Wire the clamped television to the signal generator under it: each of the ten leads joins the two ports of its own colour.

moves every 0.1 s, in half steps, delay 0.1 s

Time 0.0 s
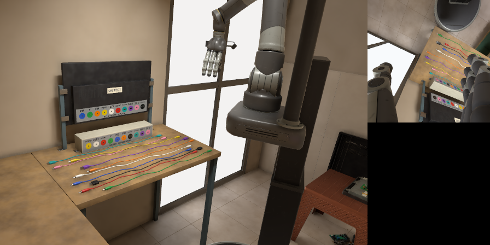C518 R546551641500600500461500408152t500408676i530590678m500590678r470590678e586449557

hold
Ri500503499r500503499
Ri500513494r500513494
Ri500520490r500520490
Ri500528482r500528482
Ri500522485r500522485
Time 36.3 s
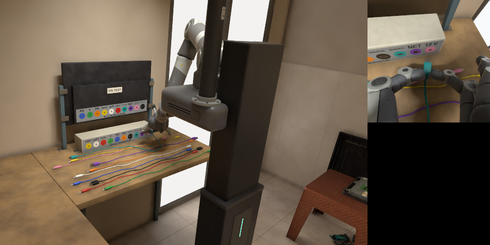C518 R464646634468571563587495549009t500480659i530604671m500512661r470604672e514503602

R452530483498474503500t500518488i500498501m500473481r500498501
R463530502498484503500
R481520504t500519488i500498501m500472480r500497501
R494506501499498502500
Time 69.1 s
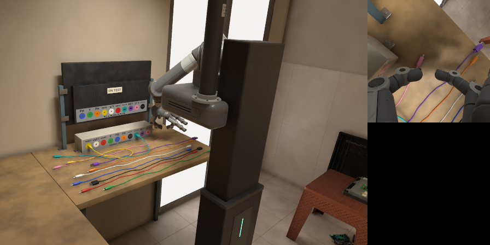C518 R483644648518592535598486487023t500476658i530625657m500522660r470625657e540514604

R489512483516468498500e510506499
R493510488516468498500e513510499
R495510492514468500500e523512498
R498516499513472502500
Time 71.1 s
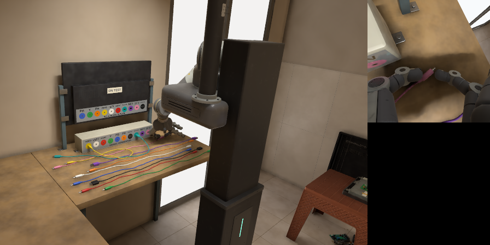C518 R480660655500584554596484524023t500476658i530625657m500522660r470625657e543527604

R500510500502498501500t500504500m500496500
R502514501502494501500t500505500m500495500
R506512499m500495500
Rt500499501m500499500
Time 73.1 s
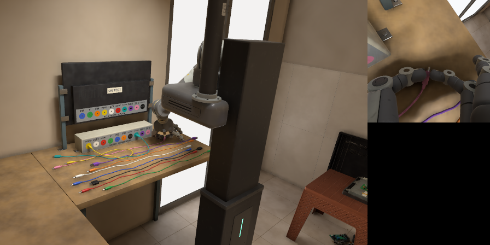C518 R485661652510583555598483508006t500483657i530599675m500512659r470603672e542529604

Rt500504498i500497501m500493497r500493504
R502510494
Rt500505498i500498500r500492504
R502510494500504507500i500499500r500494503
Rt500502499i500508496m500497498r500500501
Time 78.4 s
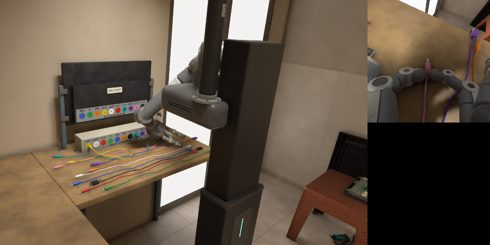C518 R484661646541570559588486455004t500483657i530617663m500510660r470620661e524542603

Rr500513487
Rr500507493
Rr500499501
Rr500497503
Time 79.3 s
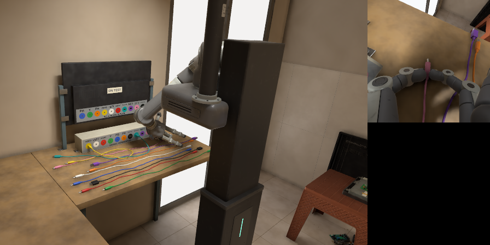C518 R484661646541570559588486455004t500483657i530626656m500510660r470626656e524542603

R504502498t500500499m500499500r500502498
R504492498t500498500m500501500e509496501
R502482497t500497500m500503500e511490502
R490472486t500496500m500505500
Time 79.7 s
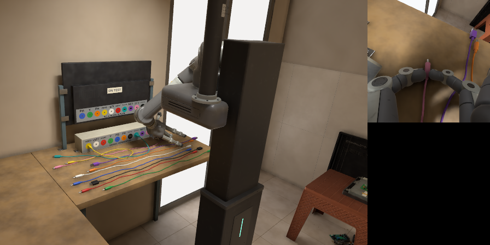C518 R485659646541570558588486455006t500482657i530626656m500511660r470625657e526540603

R480468472t500493500m500511500r500501499
R476466468t500496501i500499501m500509500
R478470469r500500499
R488482482e494492501
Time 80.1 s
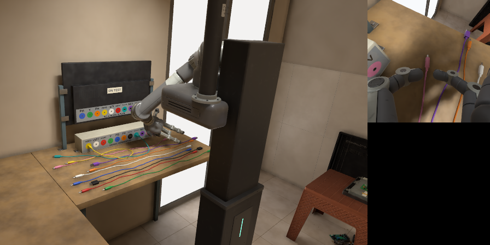C518 R481652640541570559588486455020t500477658i530625656m500520660r470625657e524536604

R496496495
Rr500503497
Rr500503497
R501502503r500503497
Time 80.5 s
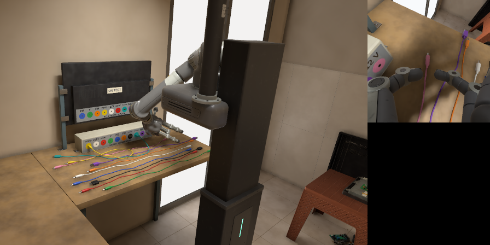C518 R479651638541570558588486455022t500476658i530625657m500521661r470620661e523535604

R510514514500506500500
R519526526500512500500r500503497
R520530528500512500500r500503497
R516526523500510500500r500503497
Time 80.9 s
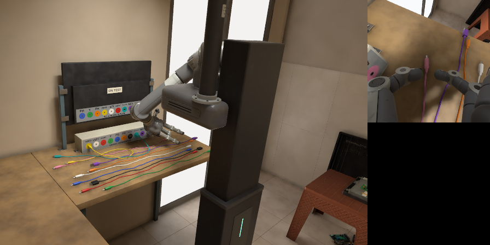C518 R482655642545570556585486449022t500476658i530625657m500521661r470618662e522537603

R512524515r500503497
R507518512e505520496
R505510508
hold
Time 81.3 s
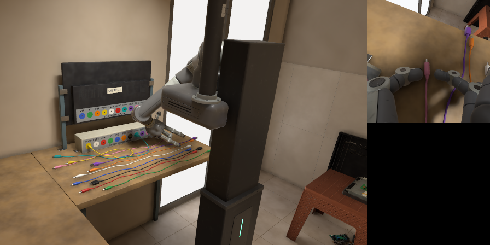C518 R485660646547570554583485446022t500476658i530625657m500521661r470616664e522542602

hold
Rr500507494
Rt500505500m500495500r500510491
R501506498r500509492
R499512497t500505500m500494500
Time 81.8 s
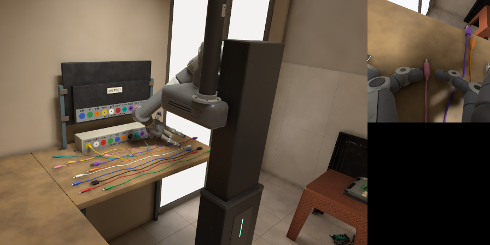C518 R485660646547570554583486447020t500477658i530625657m500521661r470618663e523542602

Rt500504500m500494500r500505496
Rt500503500m500494499
Rt500503500m500494499
Rt500503500m500494500
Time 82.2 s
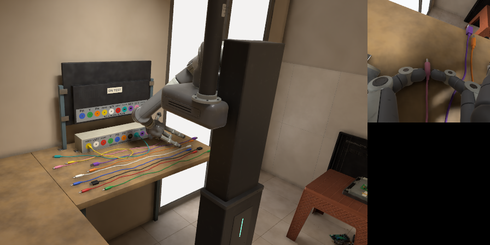C518 R484661646547570555583486447008t500482658i530625657m500513660r470623658e522543602

Rt500501500m500495500
Rt500507496i500498502m500488493r500498502
Rt500515490i500495505m500477482r500495505
Rt500521485i500491508m500469473r500493506
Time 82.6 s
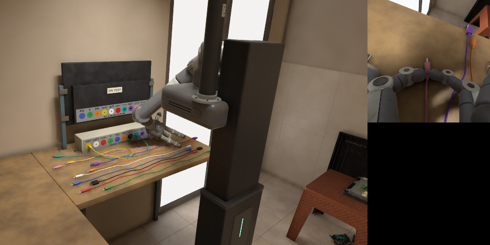C518 R485661646546570555583486447004t500483658i530625657m500510661r470624657e522543602

Ri500491507r500492507
Rt500523485i500492506m500466473r500492506
Ri500492506r500492506
Ri500492505r500490507
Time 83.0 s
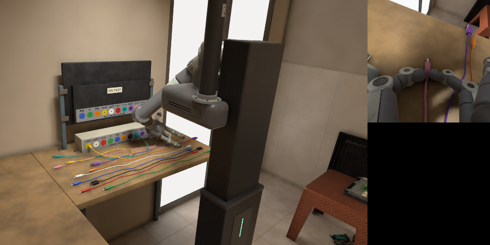C518 R485661646547570554583486447004t500483658i530614665m500510661r470619662e522543602

Rt500523484i500492505m500466472r500492506
hold
R500508500501500503500t500524484i500509493m500465472r500505496
Ri500518486r500510491
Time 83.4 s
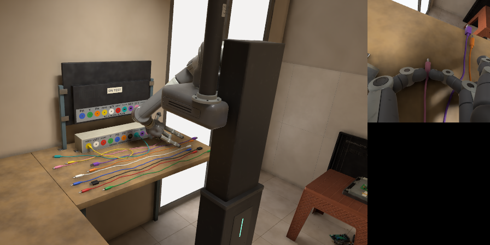C518 R485660645548570553583484447004t500483659i530606671m500510661r470614666e522543602

Ri500519486m500465471r500514488
Rr500514488
Ri500506495r500509492
Rr500499501
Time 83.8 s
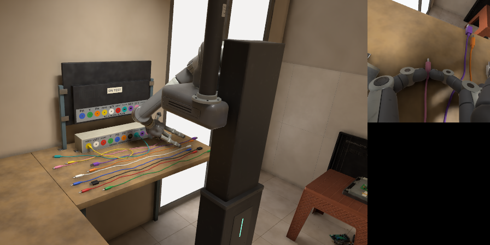C518 R485660645547570554583485447003t500484659i530625656m500511662r470625656e522543602

Rr500495504
hold
hold
hold
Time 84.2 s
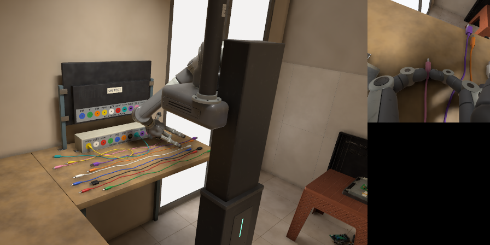C518 R485660645547570554584486447003t500484659i530626655m500511662r470621660e522543602

R502504501t500513493m500480487r500498502
R502500501t500500499m500499500r500501500
R502492501t500498500m500501500
R499480497t500497500m500503500
R488472485t500496500m500505500
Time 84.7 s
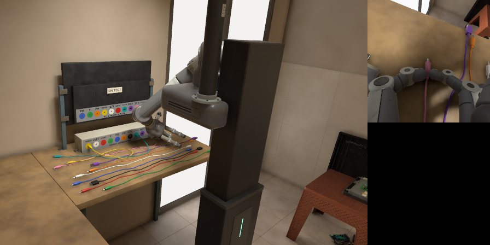C518 R485660645547570554583485447004t500484659i530626655m500510662r470622660e523542602

R478468476t500491499i500499501m500511499r500501499e493484503
R473466473t500494499m500509499r500502498
R477472473t500497499m500506499
R485482483i500499501r500502498
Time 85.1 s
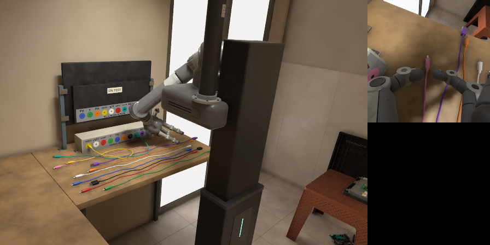C518 R481653641546570554584486447019t500477658i530626656m500519661r470622659e522537603

hold
hold
hold
R513516513500504500500
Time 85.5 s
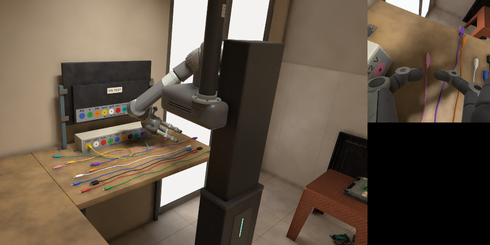C518 R479651639547570554583485447021t500477658i530625657m500521661r470624657e520536603

R526530526500508500500
R526532526500510500500e508528495
R520528520500508500500e508526495
R515524514e505520496
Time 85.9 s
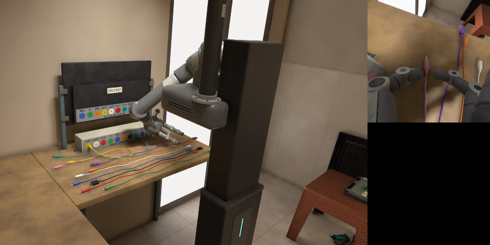C518 R483656643550570551580485442021t500477658i530625657m500521661r470624657e521540603

R510518511e504514498
R506510506
hold
hold
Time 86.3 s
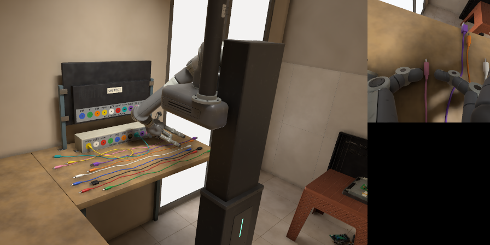C518 R485660645550570550580485441021t500477658i530625657m500521661r470624657e521543602

hold
R500506500t500505500m500495499
R500512500m500494499
R500510500t500505500
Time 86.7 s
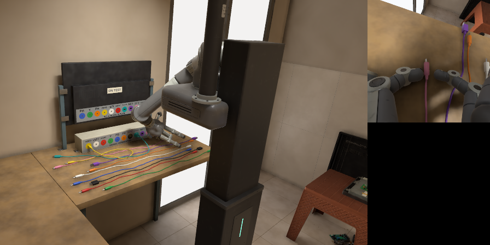C518 R485661646550570551580485441018t500479658i530625657m500519660r470624657e521543602

R502508497500498500500t500504500m500495500
Rm500495501
hold
Rt500503501m500495500
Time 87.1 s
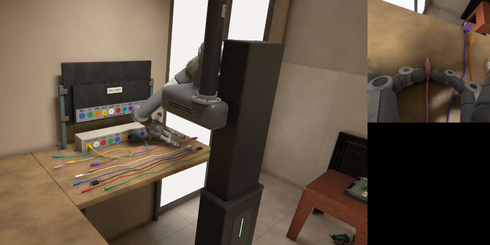C518 R485661646549570552580486442007t500483657i530625657m500513660r470624657e521544602

Rt500503501m500494500
Rt500502499i500499501m500494496
Rt500510494i500496504m500482487r500494505
Rt500517488i500493506m500471477r500493506
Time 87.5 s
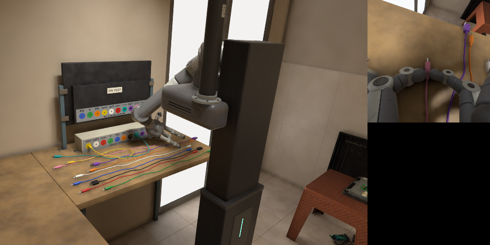C518 R485661646549570552580486442004t500483658i530625657m500511661r470624657e521543602

Rt500520486i500492507m500468474r500493506
Rt500522486i500492506m500466473r500492506
Ri500492506r500492506
Ri500508493r500506495
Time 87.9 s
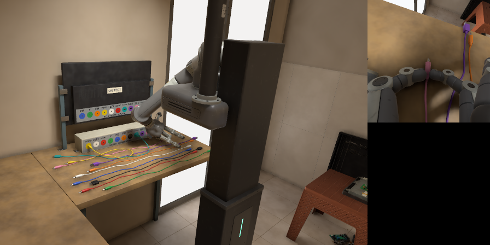C518 R485661646550570551580486442004t500483658i530615665m500511661r470619662e521544602

Ri500512490r500512489
Rr500515485
Rr500506494
Rr500499500
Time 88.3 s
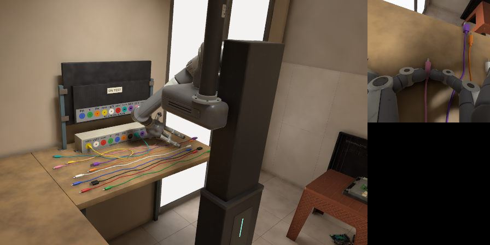C518 R485661646549570552580486442004t500483658i530625657m500511661r470628654e521543602

Rr500498502
Rr500498502
hold
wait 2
R503492495501496498500
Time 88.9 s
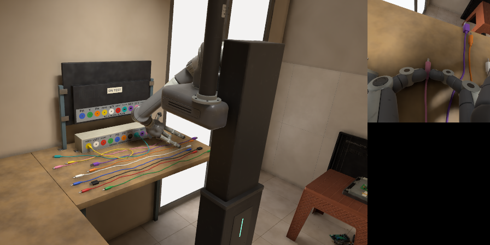C518 R485661646549570552580486442004t500483658i530626656m500511661r470624657e521543602

R503480492503488499500
R502478494504476501500e527478506
R500488493504468501500e528484504
R498494492504466501500e531484504
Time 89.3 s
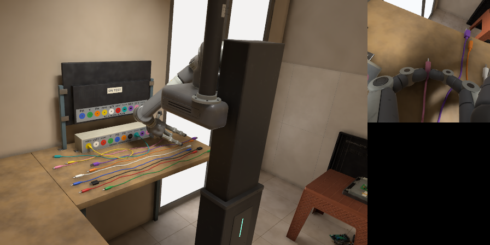C518 R485657644540568561589488456004t500484658i530626656m500511661r470625657e526539603

R495498492504466501500
R495500492504464501500
R493500496505464503500
R491500496504464505500
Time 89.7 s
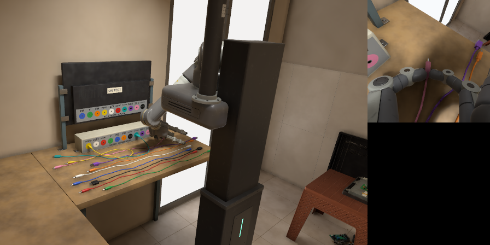C518 R484657643524567571597489478004t500484658i530626656m500511661r470625657e530536604

R491498496505464503500
R488496497505464503500e526484500
R487494498502466504500
R486490500502466504500
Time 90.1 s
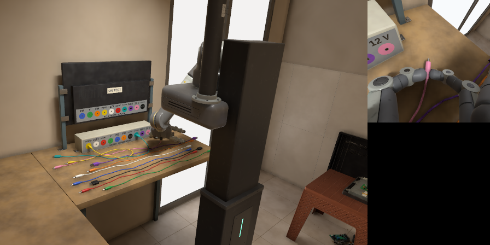C518 R481656642501565576600492505004t500484658i530626656m500511661r470625657e536532604

R484488499504464505500
R483486496503464507500
R484486495503464507500
R484486495503464507500
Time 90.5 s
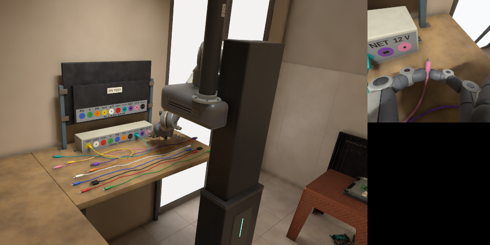C518 R476653642478562575595495532004t500484658i530626656m500511661r470625657e539526604

R483488494501464506500
R481494497501464506500
R479500499501466506500
R478510507501474506500
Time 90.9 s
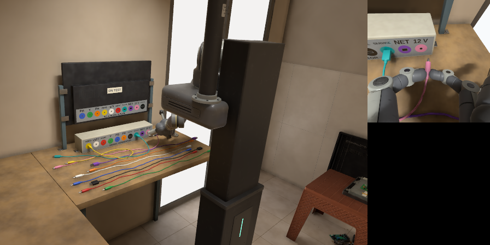C518 R472652640456560567583498556004t500484658i530626656m500511661r470625657e543521604

R476516515499480504500
R483512511
R495504504
hold
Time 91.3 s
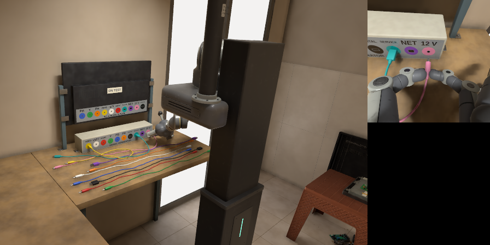C518 R467654642447559561575500566004t500484658i530626656m500511661r470625657e543522604

hold
R492500512500494500500
R487500520500488500500
R488498518500490500500
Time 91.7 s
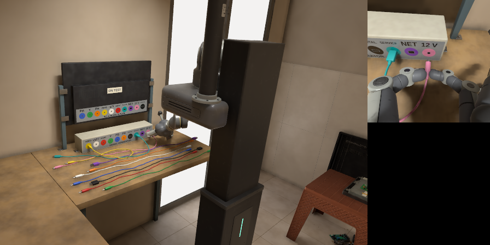C518 R466654644445559559573500568004t500484658i530626656m500511661r470625657e542522604

R491498513
R492498509
R491500506
R494500506
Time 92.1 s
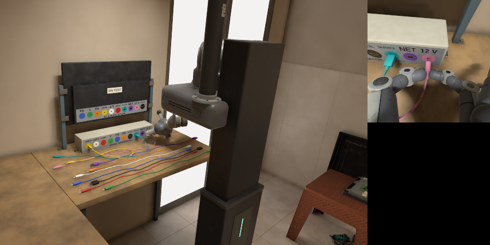C518 R464654647443559558571500570004t500484658i530626656m500511661r470625657e541522604

R497500505
R497498505
hold
hold
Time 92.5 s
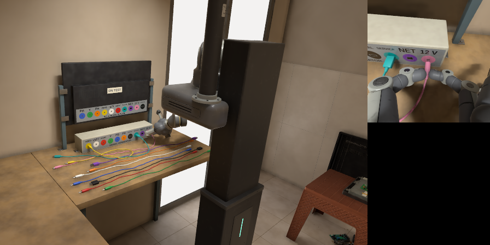C518 R464654647443559558571500570003t500483659i530626656m500510661r470625657e540522604

hold
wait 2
R494498506
R491498511
R488498514
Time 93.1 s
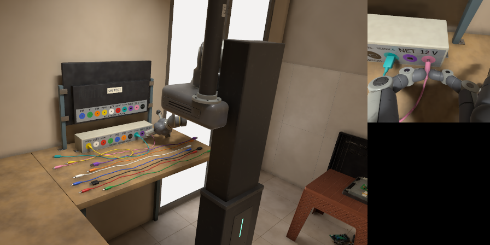C518 R464654647443559557571500570003t500483659i530626656m500509661r470625657e540522604

R487498516
hold
hold
hold
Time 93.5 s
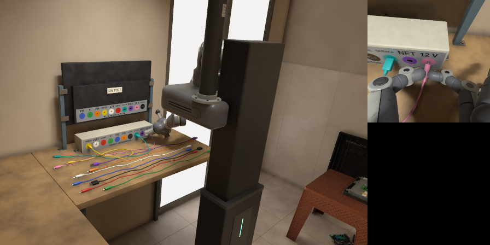C518 R463654648443559557571500571002t500482660i530626656m500508658r470625657e539522604

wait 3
R495496508
R493496510
R492498512
R492500512
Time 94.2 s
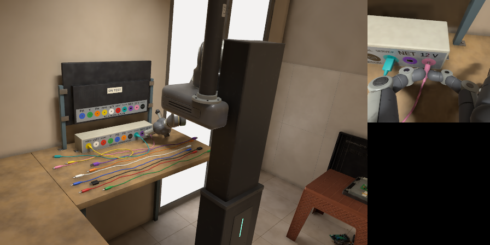C518 R462654648443559557571500571002t500482660i530626656m500507657r470625657e539522604

hold
R492498512
hold
hold
R502498501
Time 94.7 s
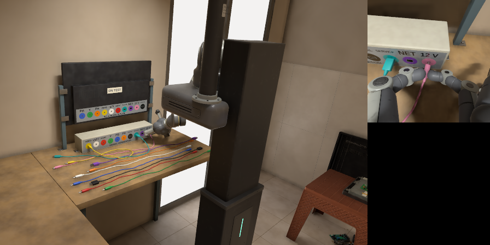C518 R462654648443559557571500571002t500482660i530626656m500507657r470625657e539522604

R511498490
R516500487
R517500485
R509498489
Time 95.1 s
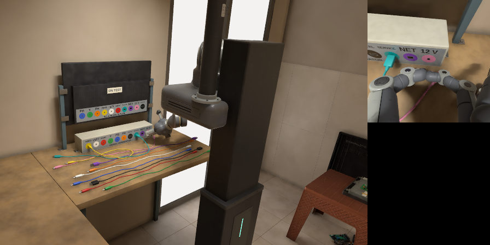C518 R465654646443559558571500570000t500485658i530626656m500502655r470625657e541522604

R505500492
hold
R504500498r500502498
hold
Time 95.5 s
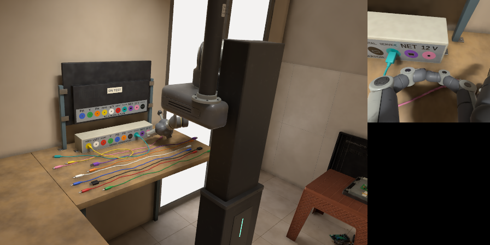C518 R466654645443559558571500570000t500485658i530626656m500502655r470625657e543522604

R500500500
R500498500t500500499i500499501m500493495r500500499
R501486498500504500500t500491500m500520505
R502474494499510497500r500502499
R504474491499520494500r500505496e477474502
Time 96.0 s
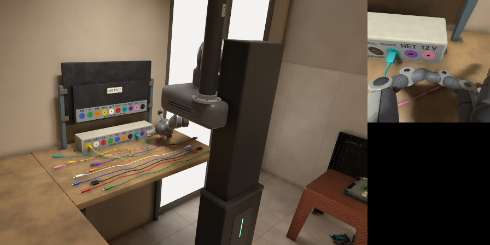C518 R466653645444559558572500569000t500482658i530625656m500503654r470622659e543521604

R507484490499528494500r500504496e472482503
R509494489500532493500r500501499e472498503
R508500491498532492500e472504503
R508502491497532491500
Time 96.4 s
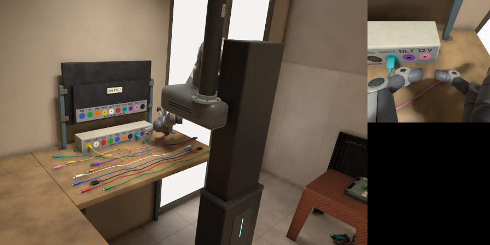C518 R468649643458561567584497555022t500477658i530625657m500522660r470625656e538517604

R507500493498532492500t500501500m500499500
R505500492497532493500
R505498492495532492500
R507496490495532492500
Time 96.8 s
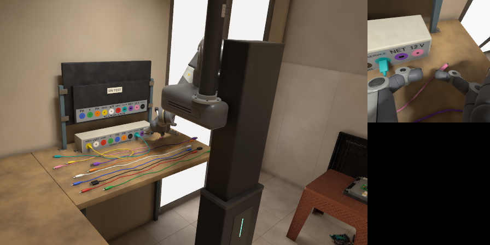C518 R470649641479565573594493533021t500477658i530625657m500521660r470625657e532518605

R506492487495532492500
R509494487495532492500
R509498489495532492500
R511506498494528494500e481512500
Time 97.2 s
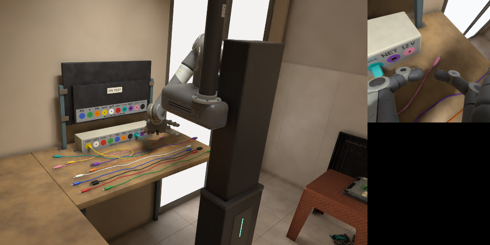C518 R473647639500568573599489510021t500477658i530625657m500521660r470625657e526519605

R510512507496522495500e488518500
R507510504498514499500e490510501
R502504501500504500500e494502501
hold
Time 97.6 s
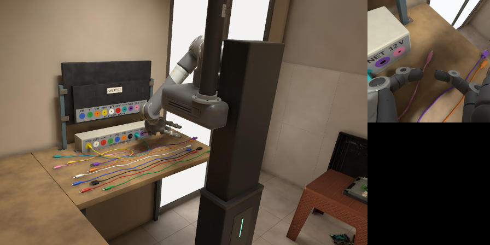C518 R475649639514570570599486494021t500477658i530625657m500521660r470625657e522522605

R500500500
R499502504
R505516525
R509528544500502500500
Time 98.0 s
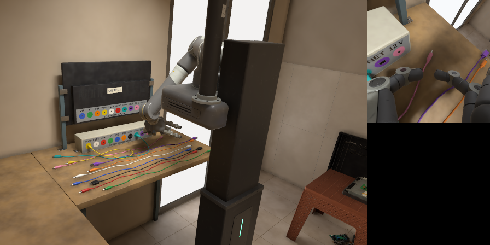C518 R475650639514570570599486494021t500477658i530625657m500521660r470625657e522522605

R512534548
R509534542e506530499
R506530528e506526499
R504522519500500500500e501520498
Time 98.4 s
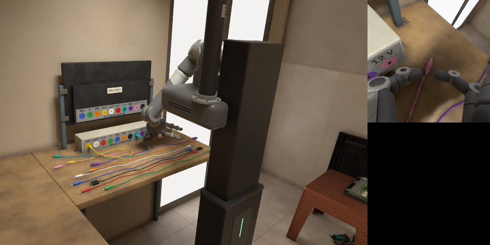C518 R477657649516570570599485493021t500477658i530625657m500521660r470625657e522527605

R502512508
hold
hold
hold
